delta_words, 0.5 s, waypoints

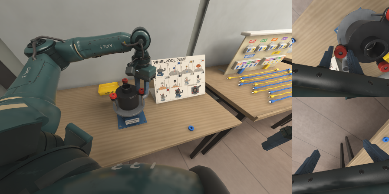R 414 299 93, 0 100 0, -88 0 48, 110. L -19 275 365, -1 100 1, -81 -1 58, 35. Base. Head 29 41. Camera 505, 0 66 75, 100 0 0

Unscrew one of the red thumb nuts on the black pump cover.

R right 0 L up 1 ccw 2 close 19 B500500500
